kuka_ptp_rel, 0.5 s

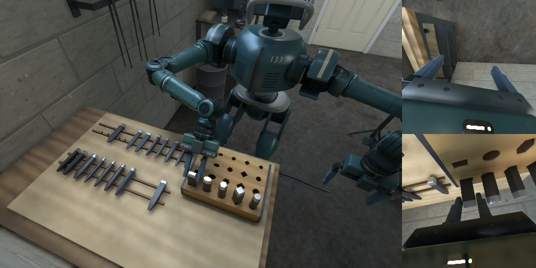R joints 88 19 -87 95 -133 74 -111, 587 1 116, 69 13 -71, -19 98 -1, 32. L joints 74 83 -62 110 92 -102 27, 379 420 114, 0 0 -100, 0 100 0, 110. Torso joints 289. Base. Camera 852 190 664, -58 -35 -74, -53 85 1

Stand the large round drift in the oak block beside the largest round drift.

R: PTP_REL {A1 3.06, A2 0.98, A3 4.31, A4 -0.13, A5 4.24, A6 3.46, A7 3.46}
L: PTP_REL {A1 0.03, A2 -0.07, A3 0.01, A4 -0.01, A5 -0.02, A6 -0.07, A7 0.06}
